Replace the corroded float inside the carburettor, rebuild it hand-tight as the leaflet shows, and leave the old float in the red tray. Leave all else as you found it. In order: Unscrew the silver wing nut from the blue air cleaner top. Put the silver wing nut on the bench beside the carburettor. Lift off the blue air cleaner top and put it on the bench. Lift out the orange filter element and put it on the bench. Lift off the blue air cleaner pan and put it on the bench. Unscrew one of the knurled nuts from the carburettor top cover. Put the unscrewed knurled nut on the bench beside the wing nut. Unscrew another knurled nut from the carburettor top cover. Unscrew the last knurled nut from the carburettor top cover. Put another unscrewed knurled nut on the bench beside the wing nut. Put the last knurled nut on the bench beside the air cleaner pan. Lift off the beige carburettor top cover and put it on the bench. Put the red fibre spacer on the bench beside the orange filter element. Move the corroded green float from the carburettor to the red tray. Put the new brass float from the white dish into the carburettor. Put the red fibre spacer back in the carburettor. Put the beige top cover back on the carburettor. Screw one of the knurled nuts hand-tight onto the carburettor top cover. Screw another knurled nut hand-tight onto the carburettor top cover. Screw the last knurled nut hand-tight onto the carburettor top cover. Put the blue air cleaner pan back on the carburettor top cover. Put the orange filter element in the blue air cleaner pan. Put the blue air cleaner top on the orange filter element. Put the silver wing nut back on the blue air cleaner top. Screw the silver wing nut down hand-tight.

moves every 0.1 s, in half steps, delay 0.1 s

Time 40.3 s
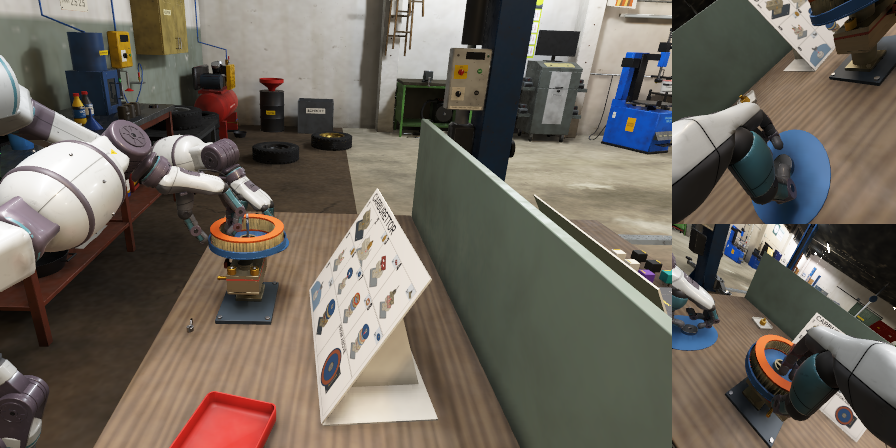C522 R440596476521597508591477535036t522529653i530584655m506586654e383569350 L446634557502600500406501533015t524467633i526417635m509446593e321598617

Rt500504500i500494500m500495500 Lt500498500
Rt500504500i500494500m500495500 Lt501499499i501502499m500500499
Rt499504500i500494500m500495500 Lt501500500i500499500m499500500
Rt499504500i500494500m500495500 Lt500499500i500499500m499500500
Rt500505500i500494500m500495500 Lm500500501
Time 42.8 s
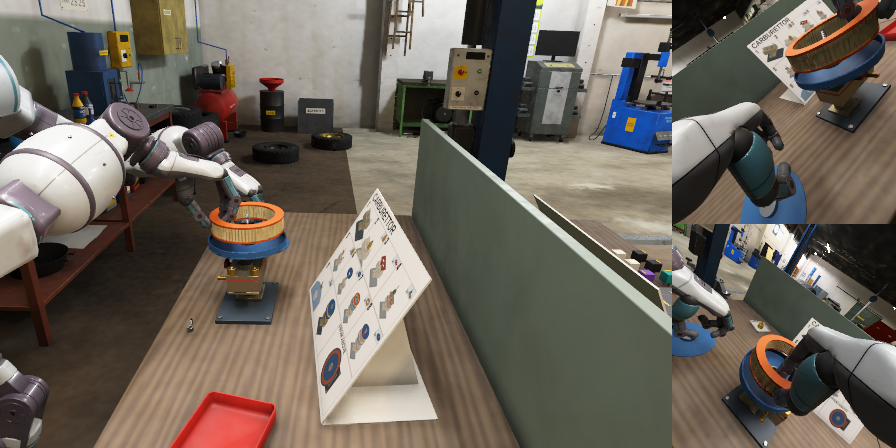C522 R440587476521597508591478535014t521538653i530571655m505575654e386564350 L443615535508600496406509534012t524465633i526418635m508446593e329601612

R502426492e510460500 L487430415496502494500
R508448456e483468467 L485432413494502494500
R515484417e453484430 L484442409494502494500
R520506387e428492407 L484450397496502494500
R523508379e418490407 L484456391496502492500
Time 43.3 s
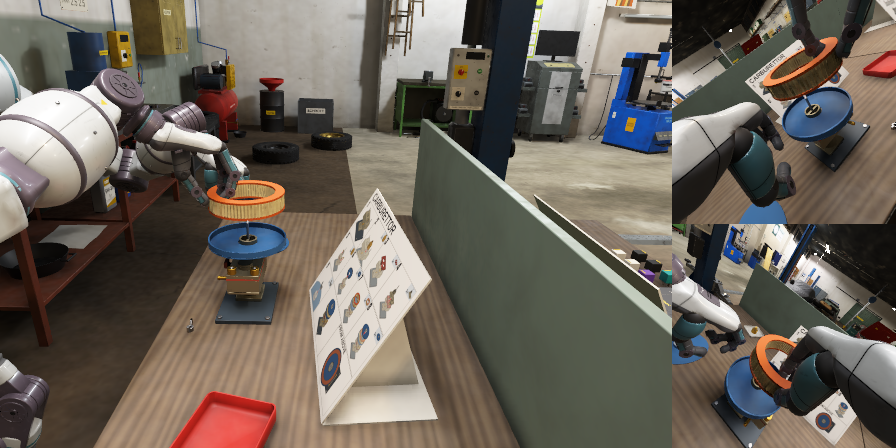C522 R441574469521597508591478535014t521538653i530571655m505575654e384556345 L440599513514599492407516534012t524465633i526418635m508446593e342603603

R521524385e413494413 L486480407
R518548397e415502425 L488510438498500496500
R516564407e416508435 L495538474498500498500
R515568413e422506443 L498550496
R513582422e430512453 L500538506
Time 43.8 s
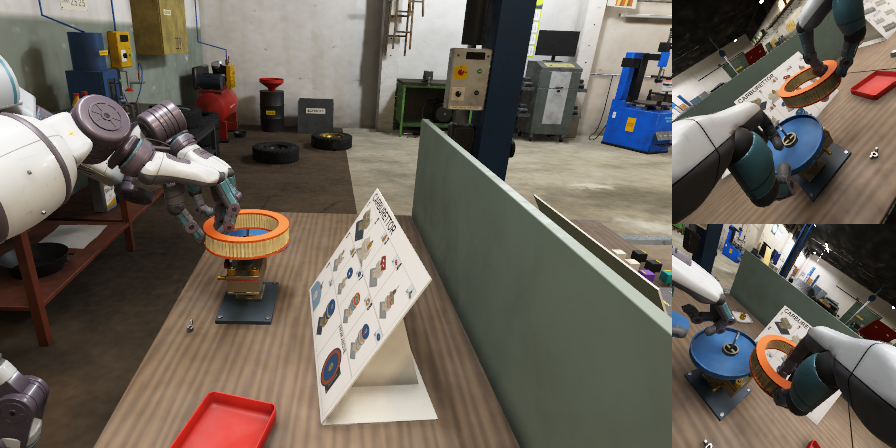C522 R446582441521597508591478535014t521538653i530571655m505575654e363556324 L437596494518598490408521534012t524465633i526418635m508446593e350609591

R511594434e441518466
R510600444e451520476
R508604448e457520480
R508604448e461520484
R508602446e463518485
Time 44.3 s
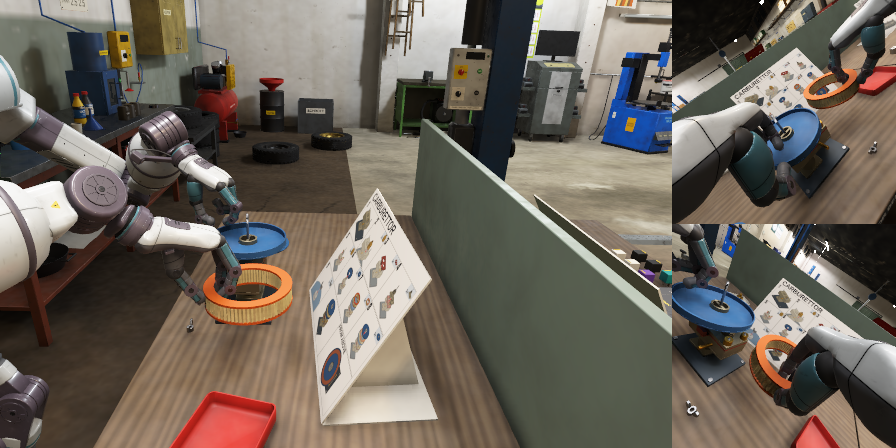C522 R449606425521598508591478535014t521538653i530571655m505575654e349560316 L437601494518598489408521534012t524465633i526418635m508446593e347610592

R508606454e468524491
R503608466e478530499
R501582484e490526504
R500544498
R500514504
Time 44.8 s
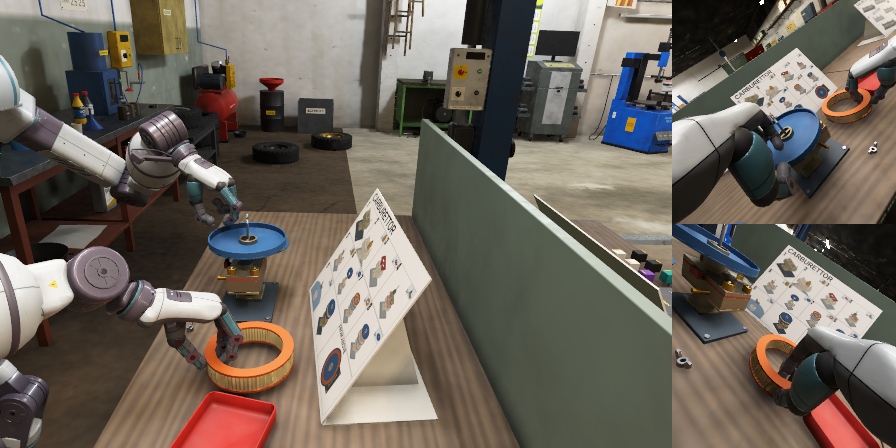C522 R451631415520598508591478535014t521538653i530571655m505575654e342566314 L437601494519598490408521534012t524465633i526418635m508446593e347610592

hold
hold
hold
hold
Rt500513497i500491497m501496499 L500512502t500497500i500503500
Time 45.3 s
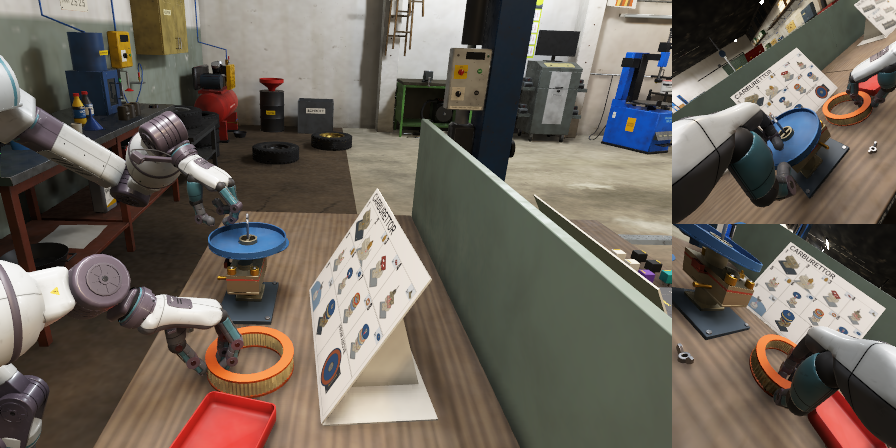C522 R451633416521597508591478535014t521538653i530571655m505575654e342567314 L437601495519598489408521534012t524465633i526418635m508446593e347610592

R500504500t499500500i500499500m500499500 L498522502t500496500i501505500
Rt500499500i500501500m500501500 L498526502502502500500
L500520500t500498500i501505500
Rt500499500i500500499m500501500 Li500505500
Ri500501500 Lt500498500i500505500
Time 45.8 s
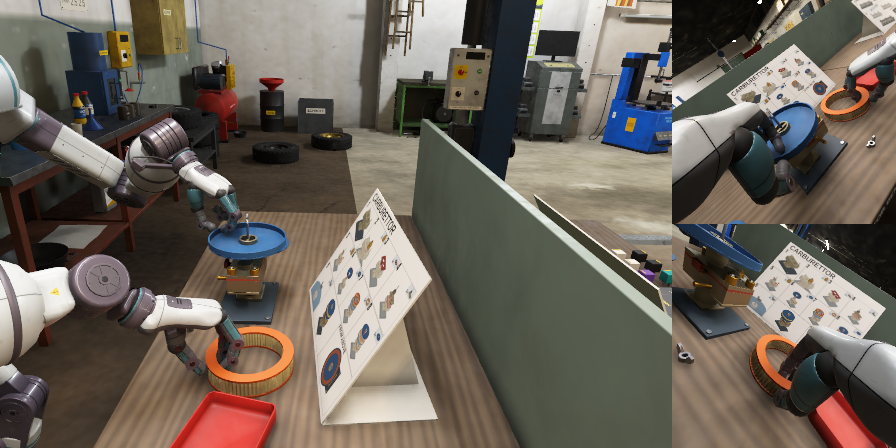C522 R451633416521597508591478535018t521536653i530574655m505576654e342567314 L437605495518598490409521535005t525461633i527425635m508446593e344612593

Rt500496500i500505500m500505500 L500500500t499497500i500505500
Rt501492500i500513500m500508500 Lt500496500i501505500
Rt501490500i500514500m500510500 Lt500496500i501505500
R500496500t500490500i500512500m500510500 Lt500496500i500505500
R500484500t500495500m500507500 Lt500496500i499500500
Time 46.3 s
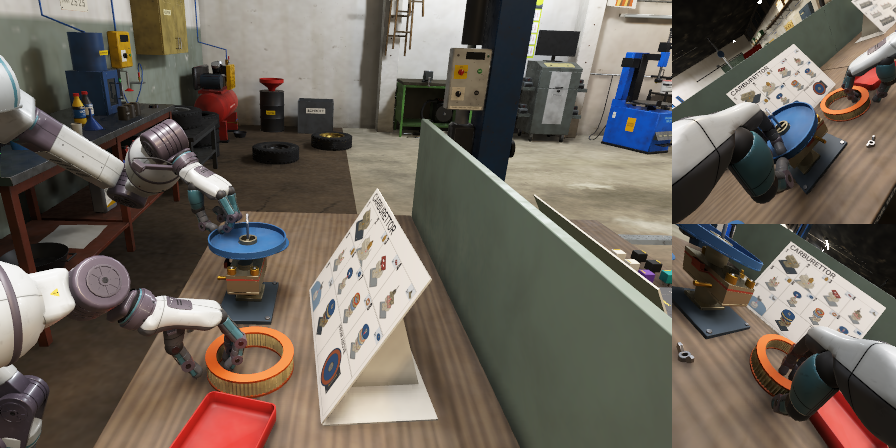C522 R451633416521597508591478535039t522527653i530587655m505586655e342567314 L437606495518598490409521535000t524456633i528432636m508446593e344612593

R500468500t500499500 Lt500496500i500499500
R502446500 Lt500495500
R500436500 Lt501494497i502509496m500500498
R498454504 Lt502487492i503516491m500501496
R492484508 Lt503481487i504522485
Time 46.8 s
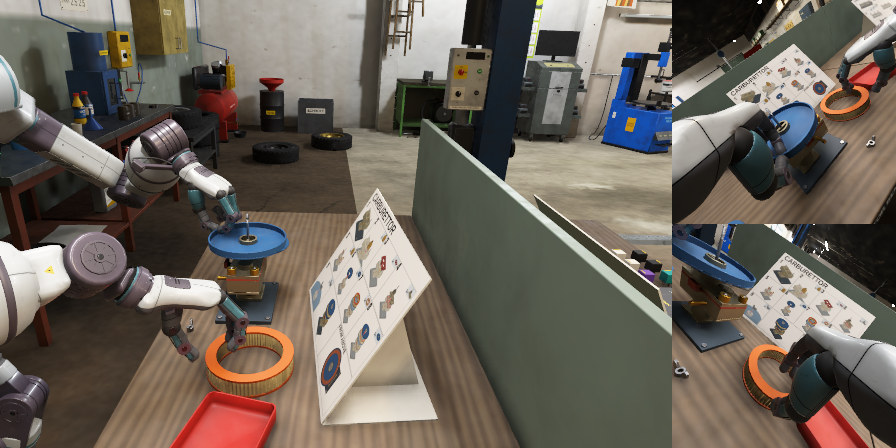C522 R451622415521597508591477535047t521524653i530591655m505592655e342563313 L437606495518598490409521535000t524452634i528433636m508446592e344612593

Li504520486m500500496
L500494500500500500500t504480487i504521486m500500496
L500476500m500500496
L500458498m500500496
L500444498
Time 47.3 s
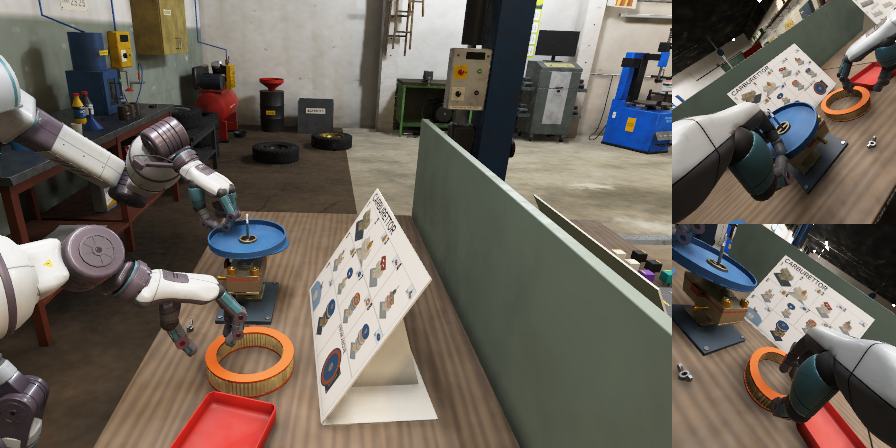C522 R450622417521597508591477535047t521524653i530591655m505592655e342563313 L437603495518598491408520535000t524452633i528434636m509446586e345611592

L500438500t504479487m500500496
L498436498
L496436496m500499497
L502436502
L515434517
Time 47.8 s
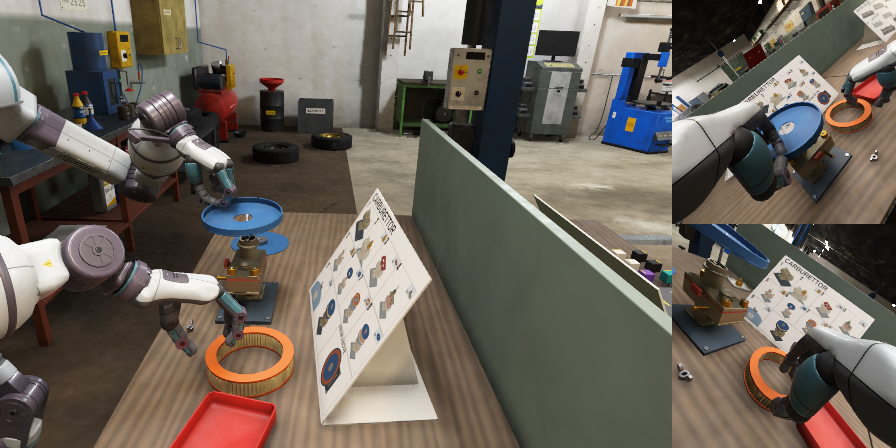C522 R450622417521597508591478535047t521524653i530591655m505592655e342563313 L436588494518598490409520535000t523452633i528434636m509446580e354606591

L542458546m500499498
L567488575
L582508593498498500500
L582516591
L567548575
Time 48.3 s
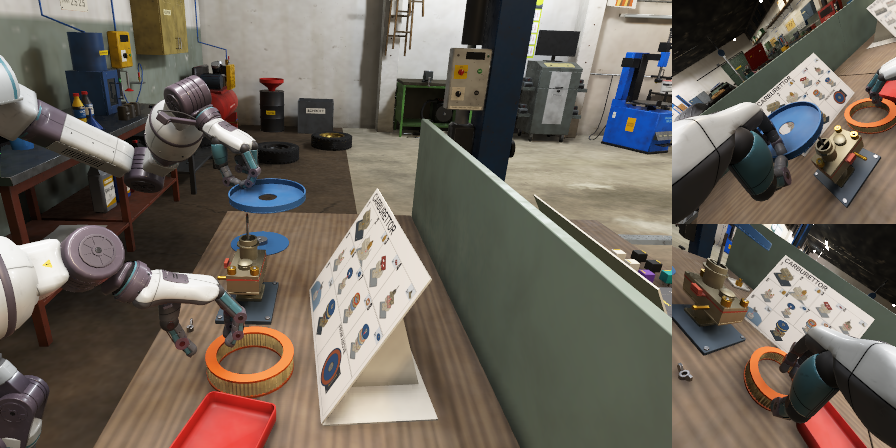C522 R450622417521597508591477535047t521524653i530591655m505592655e342563313 L450583509517598490408519535000t523452633i528434636m509444578e356599595

L550584554
L536608541
L532608539
L529610535e454528508
L527612531e458526504
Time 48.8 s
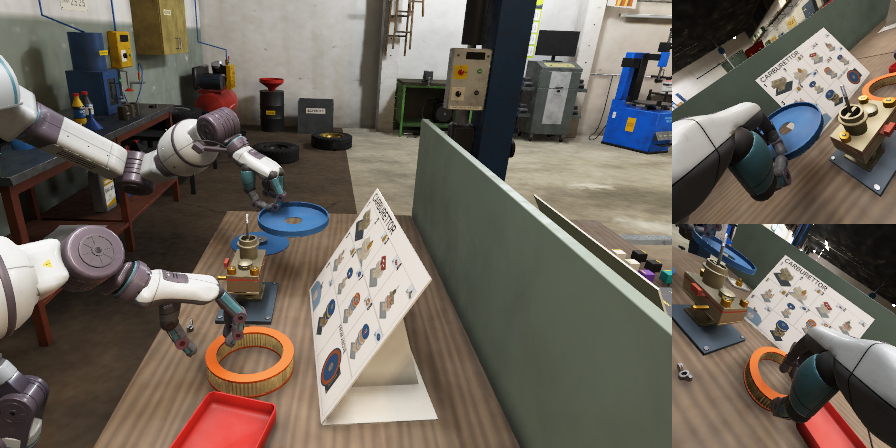C522 R450622416521597508591477535047t521524653i530591655m505592655e342563313 L462604522517598490408519535000t523452633i528434636m509444578e347603599

L525612529
L523614527
L519616523
L513614517
L506584508
